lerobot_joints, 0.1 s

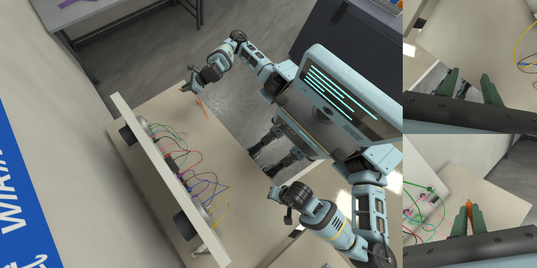R joints 127 99 -91 131 52 -86 70, 416 -549 301, 56 -48 -67, -65 -76 0, 11. L joints 117 41 -78 120 99 -102 110, 405 158 264, 2 1 -100, 50 -87 0, 44. Torso joints 444. Base. Camera 685 -2 1133, -21 -31 -93, -81 59 -1
{"right_j1.pos": 127.2, "right_j2.pos": 99.1, "right_j3.pos": -91.1, "right_j4.pos": 130.9, "right_j5.pos": 51.9, "right_j6.pos": -85.9, "right_j7.pos": 70.1, "right_grip.pos": 10, "left_j1.pos": 116.8, "left_j2.pos": 40.7, "left_j3.pos": -78.0, "left_j4.pos": 119.8, "left_j5.pos": 99.2, "left_j6.pos": -101.7, "left_j7.pos": 110.0, "left_grip.pos": 40, "t1.pos": 444.2, "forward.pos": 0.0, "left.pos": 0.0, "turn_left.pos": 0.0}

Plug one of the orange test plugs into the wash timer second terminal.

{"right_j1.pos": 132.7, "right_j2.pos": 100.8, "right_j3.pos": -88.5, "right_j4.pos": 129.8, "right_j5.pos": 59.5, "right_j6.pos": -84.0, "right_j7.pos": 57.5, "right_grip.pos": 0, "left_j1.pos": 114.9, "left_j2.pos": 35.8, "left_j3.pos": -78.3, "left_j4.pos": 115.3, "left_j5.pos": 101.7, "left_j6.pos": -99.1, "left_j7.pos": 116.8, "left_grip.pos": 40, "t1.pos": 445.1, "forward.pos": 0.0, "left.pos": -0.1, "turn_left.pos": 0.0}
